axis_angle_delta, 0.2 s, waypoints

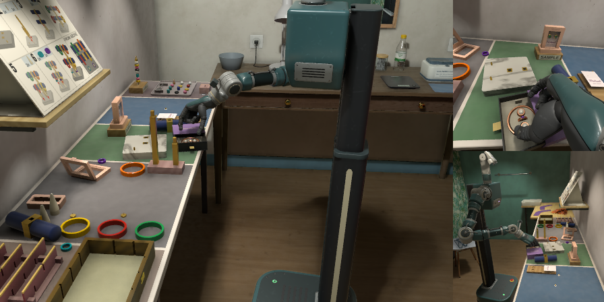R 469 -138 66, 14 49 -86, 98 -20 5, 39, tips 15 10 124, 15 84 125, 6 44 74, -10 41 66, -21 39 60. Base. Camera -13 1354 707, 20 -88 -42, -97 -22 0

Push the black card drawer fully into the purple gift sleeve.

position: 0.0 0.0 -0.1; rotation: -0.03 -0.05 -1.00 9.5; gripper: 3.9; thumb: 0.0 0.0 0.0; index: 0.0 0.0 0.0; middle: 0.0 0.0 -0.1; ring: 0.0 0.0 0.0; little: 0.0 0.0 0.0
base: 0.0 0.0 0.0
